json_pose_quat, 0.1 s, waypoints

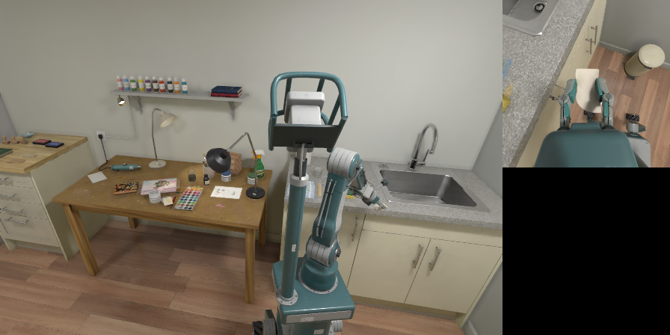R 282 -384 1012, 10 -76 -65, -99 -14 1, 29. Base. Camera -771 370 1806, 88 -8 -47, -9 -100 1
{"arm": {"position": [0.282, -0.384, 1.012], "rotation": [0.279, 0.686, -0.594, 0.315], "gripper": 0.029}, "base": [0.000, 0.000, 0.000]}

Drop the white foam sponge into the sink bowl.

{"arm": {"position": [0.282, -0.383, 1.012], "rotation": [0.279, 0.687, -0.593, 0.313]}, "base": [-0.001, -0.024, 0.011]}
